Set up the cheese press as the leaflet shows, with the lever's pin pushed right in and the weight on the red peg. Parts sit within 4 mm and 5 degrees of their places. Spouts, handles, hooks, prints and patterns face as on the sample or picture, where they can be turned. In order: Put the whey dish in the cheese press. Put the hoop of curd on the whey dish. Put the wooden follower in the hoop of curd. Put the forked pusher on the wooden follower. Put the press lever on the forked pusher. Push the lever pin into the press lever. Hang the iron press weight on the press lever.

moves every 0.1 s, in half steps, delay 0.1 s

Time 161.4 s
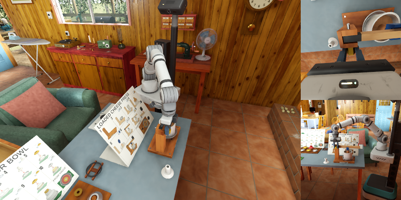C535 R515652391500600499536501593028e502577482

hold
hold
hold
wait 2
R500484500
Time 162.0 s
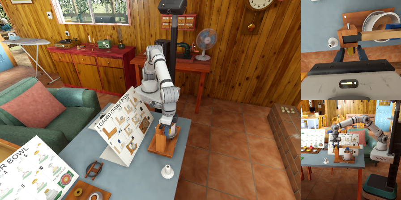C535 R515651391500600499536501593041e502577482

R500466500
R499448502
R495440504
R478442516499496502500
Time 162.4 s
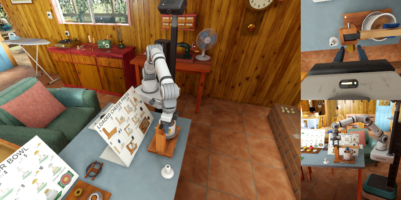C535 R515644392499600499536501593041e502575484

R460448528498492504535
R438452544499490506500
R423452554499490506500
R414456559498488508500
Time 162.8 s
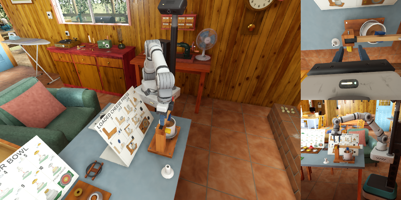C535 R505634398496600498531503595055e497566493

R411458561498486508500
R409464560500486509500
R407466559500488509500
R405470558500488509500
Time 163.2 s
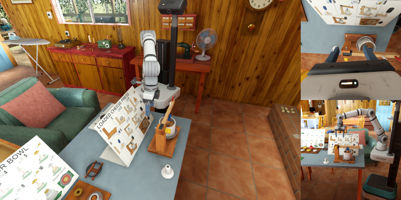C535 R487626411491600496522506597076e491556507

R404474560500486509500
R402480561500486509500
R403484559500486509500
R404490560500486509500
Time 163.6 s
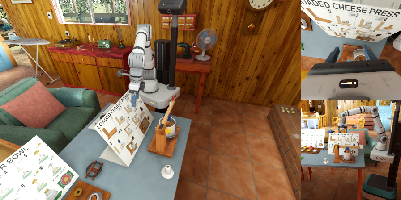C535 R467621423486599494512507599076e486551519

R404496562499486511500
R403504564499486511500
R405514563499486511500
R409528560501486512500
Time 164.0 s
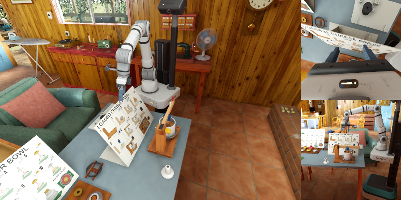C535 R447621436480598492501509600076e483547530

R415540561502486510500
R422554561502486510500
R429564557501486512500
R440578552501484512500
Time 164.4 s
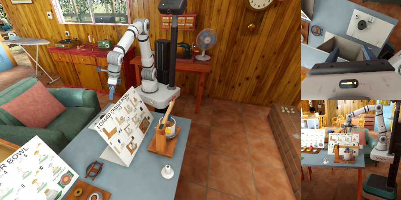C535 R430630449474596490490508599076e481546535

R450588548502484513500
R460596542502484513500
R465600536502486513500
R468604526502486513500
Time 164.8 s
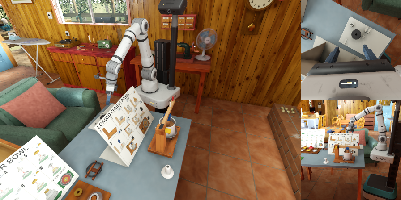C535 R420649458467594488478505597076e478547533

R470602518502486513500
R472592510502486510500
R476574503502488508500
R482548500502492505500
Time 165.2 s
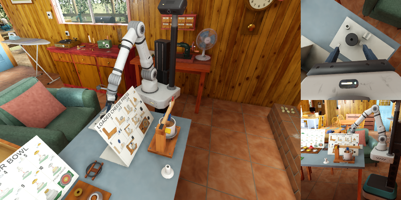C535 R413670461461591486467501595076e471551524

R489528499500496504500
R496510500
R498504499
hold
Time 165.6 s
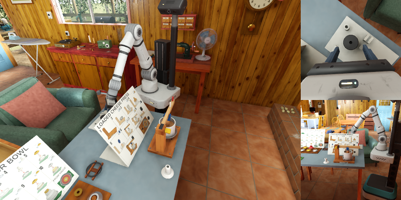C535 R412674461460590485466500594076e469552521

hold
hold
R496508500
R490522497502500501500
R484536496
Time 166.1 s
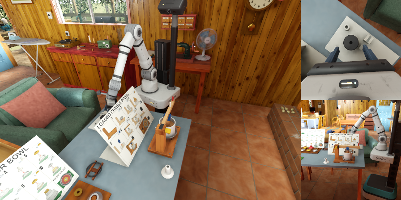C535 R411675461460590485466500594076e468553520

R480544494
R479548493
R481546492
R485536494
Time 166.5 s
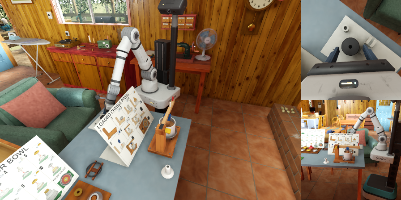C535 R407684459460590486466499594076e462558513

R490522497
R494510499
hold
hold
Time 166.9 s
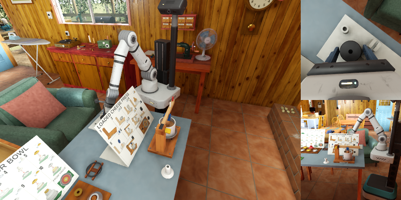C535 R405689459460590486466499594076e460560510

R500498500500500500460
R500500500500500500460
R500500500500500500460
R502500501500500500460
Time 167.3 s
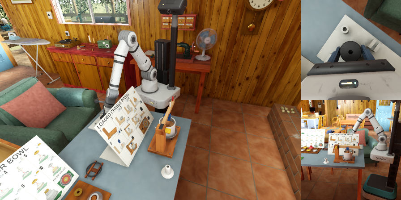C535 R405689458460590486466500594058e460560510

R502498501500500500460
R502498501500500500490
R500498500500500500490
R500498500500500500490
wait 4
R500482500
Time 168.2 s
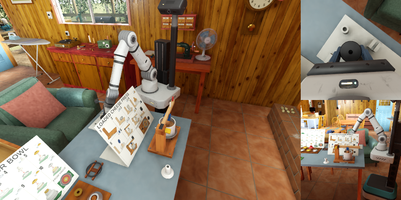C535 R405689458460590486466500594058e460560510

R502460501
R504428500500494500500
R511400501500488500500
R518384500498480499500
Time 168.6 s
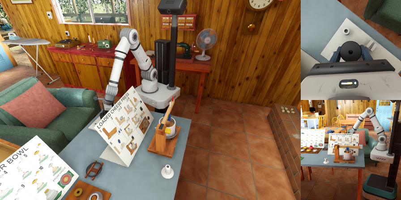C535 R406677459461591485462499593058e465555518

R527378501497476501500
R535380503499474502500
R544382503499474502500
R551386502500474500500
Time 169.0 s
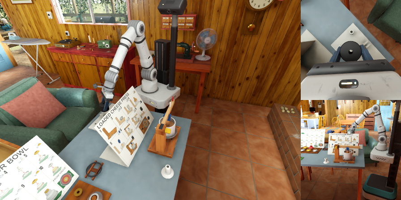C535 R413654459464590478447499585058e477547534

R557388503500474500500
R566394503500474500500
R572398505497474501500
R581406505497474501500
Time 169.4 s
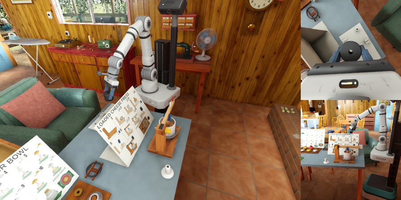C535 R426634460468591472432499574058e487544550

R589414502500474500500
R598426500500474500500
R605436499500474500500
R612450498500474500500
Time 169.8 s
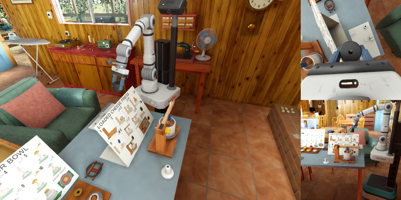C535 R445619460474591467420499560058e494544563

R616462494498474499500
R620478491498474499500
R622488492500474500500
R622498492500474500500
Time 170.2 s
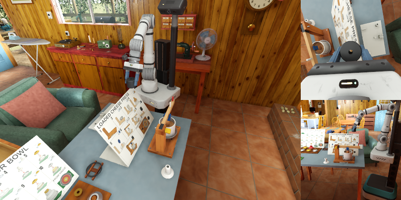C535 R469615459481591462411499545058e493545571

R621506490498474499500
R619512489498474499500
R619514489500474500500
R619516489500474500500
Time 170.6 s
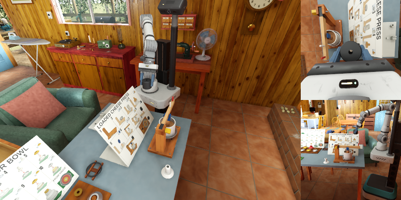C535 R494618456488591459404499528058e489544570

R619518489498474499500
R619522489498474499500
R617524490498474499500
R600526490500476500500
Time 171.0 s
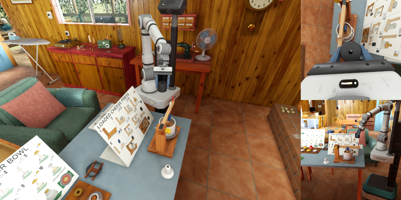C535 R518624454495590458401499510058e489544561

R581524493500480500500
R549520497498488499500
R523514499498494499500
hold
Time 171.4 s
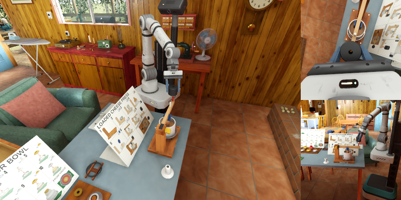C535 R529629453499590457400499500058e491544556

R502498501
hold
hold
R499494502
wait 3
R499506502
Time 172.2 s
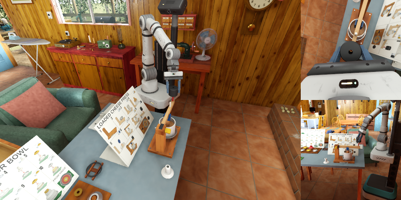C535 R529630453500590457400500500058e491544555

R499516502
R499520502497500501500
R499516502
R498518504
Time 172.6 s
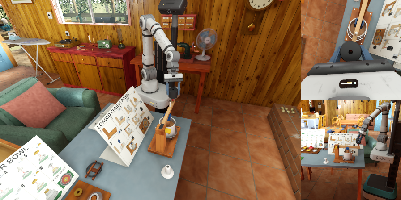C535 R529634453499590456400499500058e492544554

R499522502
R499524502
R501522503
R500518504
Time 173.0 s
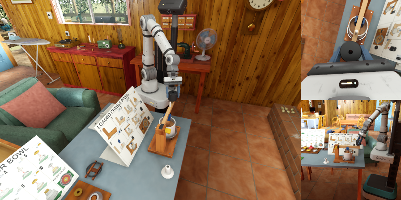C535 R529640453499590456400499500058e493544551

R499514502
hold
hold
R501496503
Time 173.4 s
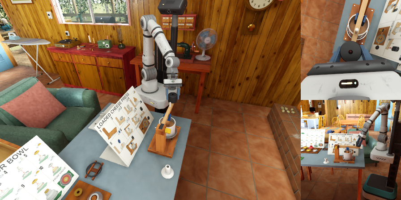C535 R529643453499590456400499500058e494544550

hold
R500500500500500500512
hold
hold
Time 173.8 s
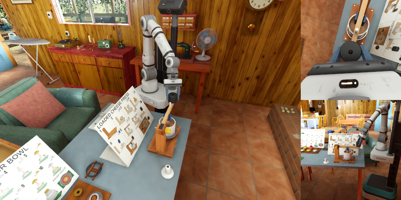C535 R529643452499590456400499500063e494544550

hold
hold
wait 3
R500502500
hold
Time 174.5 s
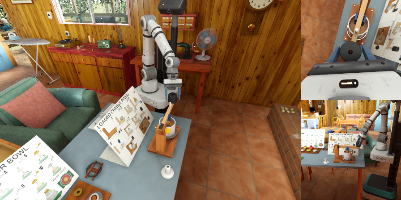C535 R529643453499590456400499500070e494544550

hold
hold
R499488506
R500474513
R499454522
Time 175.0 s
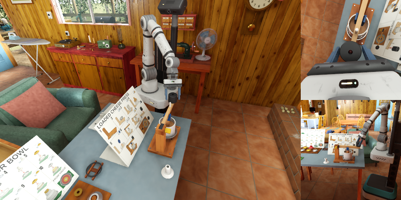C535 R529642453499590456400499500070e493544552

R501442528
R500430530
R502424530
R501428528
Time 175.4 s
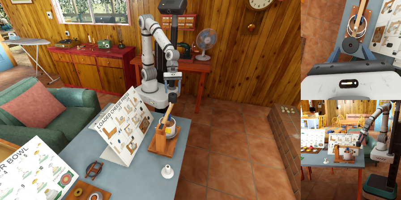C535 R529629459499590456400499500070e488544562

R499438522
R500456513
R501472507
R501486503
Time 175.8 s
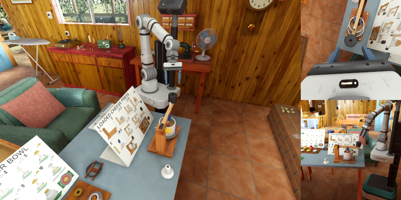C535 R529617463499590456400499500070e484544567

hold
hold
R500500500
hold
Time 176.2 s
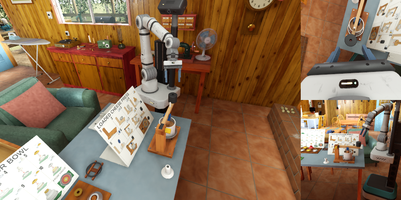C535 R529617463499590456400499500070e484544567

hold
hold
hold
hold
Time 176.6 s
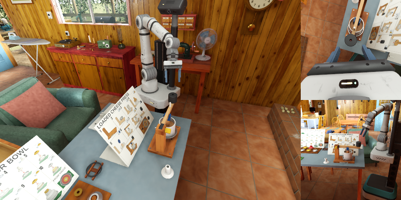C535 R529617463499590456400499500070e484544567

hold
hold
hold
hold
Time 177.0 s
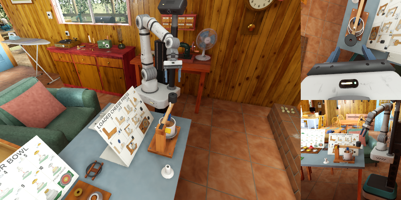C535 R529617463499590456400499500070e484544567

done
